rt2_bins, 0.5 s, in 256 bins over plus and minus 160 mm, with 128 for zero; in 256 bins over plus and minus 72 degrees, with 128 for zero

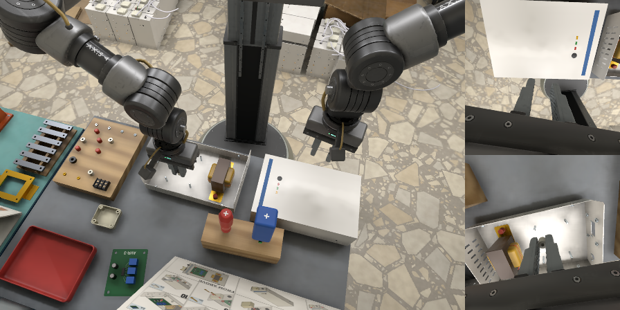R 503 -136 98, 0 0 -100, -15 -99 0, 11. L 460 207 193, 0 0 -100, -32 -95 0, 26. Base. Camera 844 47 794, -50 -6 -86, -13 99 0

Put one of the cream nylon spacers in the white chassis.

0 129 141 94 128 128 128 255 128 128 128 128 128 128 195 128 128 128
